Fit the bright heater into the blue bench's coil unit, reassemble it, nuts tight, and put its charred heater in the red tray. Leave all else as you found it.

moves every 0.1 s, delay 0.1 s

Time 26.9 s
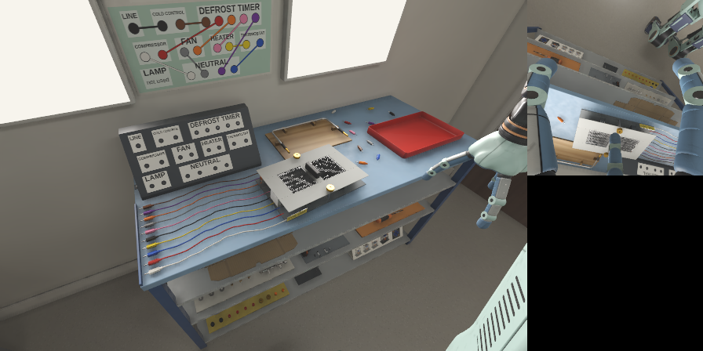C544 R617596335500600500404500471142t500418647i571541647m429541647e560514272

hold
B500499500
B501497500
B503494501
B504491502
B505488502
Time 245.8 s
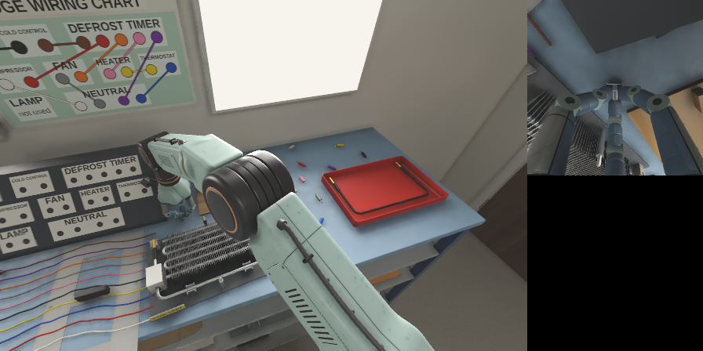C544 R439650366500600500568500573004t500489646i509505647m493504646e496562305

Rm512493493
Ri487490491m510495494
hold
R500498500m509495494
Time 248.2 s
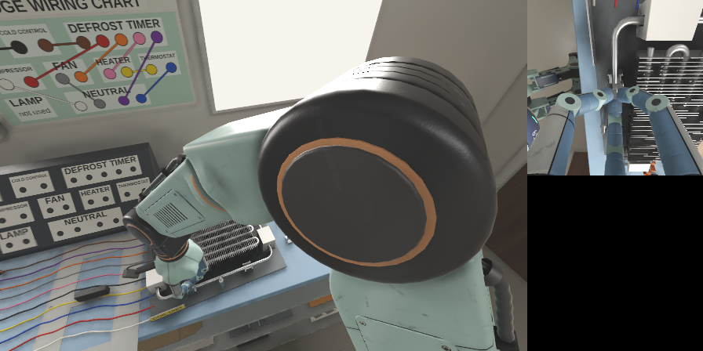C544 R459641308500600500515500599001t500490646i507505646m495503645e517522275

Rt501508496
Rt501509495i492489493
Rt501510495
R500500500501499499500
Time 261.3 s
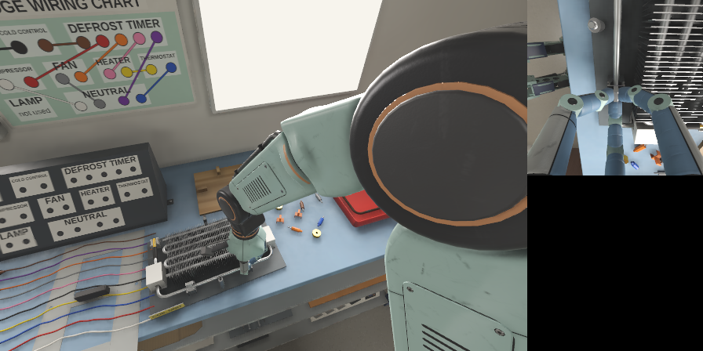C544 R493646321500600500514500599002t500492646i509505645m493504645e531518277

R500519499i487493492m511493493
R500522499
hold
R500520500
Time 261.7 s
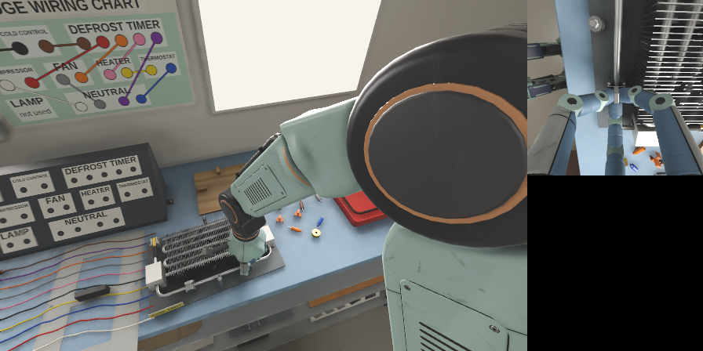C544 R492647322498600502513498599001t500493645i508506644m493505645e530518278

R500510500
R500501500
R500497500
R500496500
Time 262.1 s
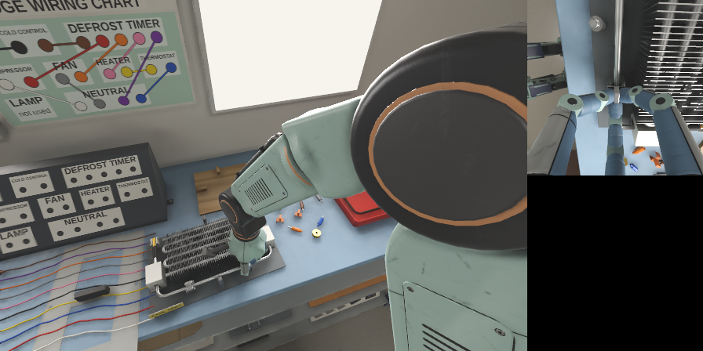C544 R493646321499600501513499599002t500492646i509506645m493504645e531518277

hold
hold
R500498500t500508496i490493495m508495495
Rt500503499i497498499m503499499
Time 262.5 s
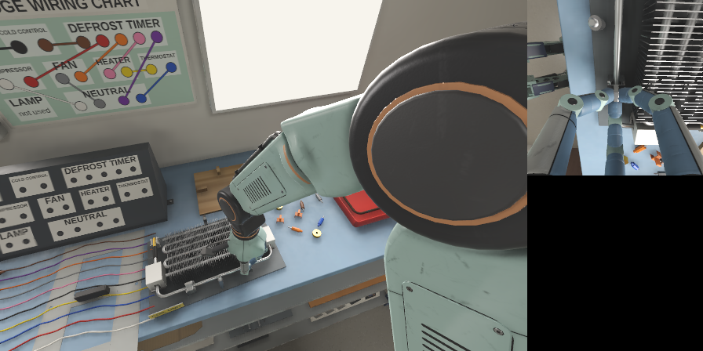C544 R493646321500600500514500599002t500492646i509506645m493504645e531518277

Rt500499500i501501500m499501500
R500496501500502500500t500497500i503502500m497502500
R502486504500509500500t500496499i505502499m496503499
R506478509500518500500t500490499i508504500m492505500
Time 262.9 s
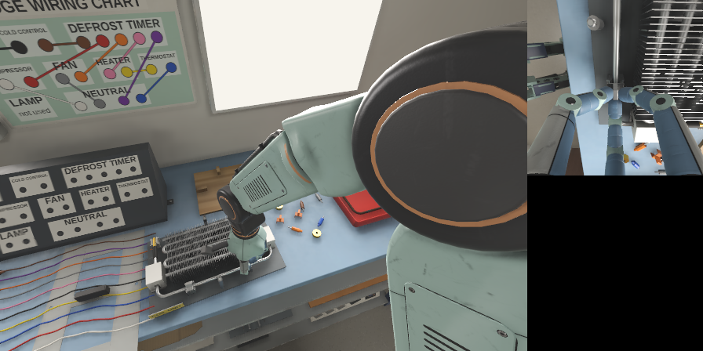C544 R494643322500600500519500598009t500488647i511508646m491506645e532517276

R514484522500534500500t500491499i505502500m493504501
R521495534499548500500t500494500i503501501
R524500542499555500500t500499501i501500501m497501501
R525500543500556500500i501500501m498501501
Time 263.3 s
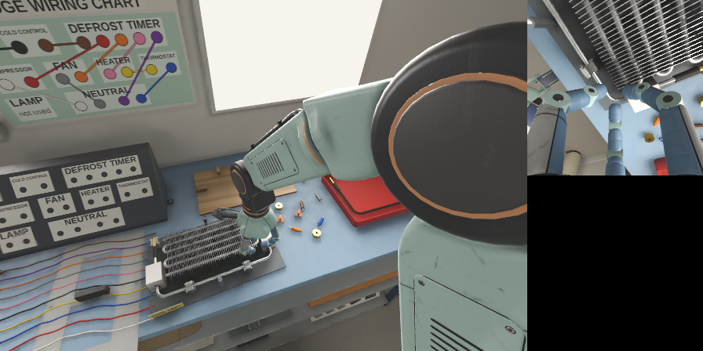C544 R502638335500600499575501567023t500480646i516510646m484509646e534518279

R526500542501556500500
R526501542500556500500
R525502541500555500500
R522505537500554499500
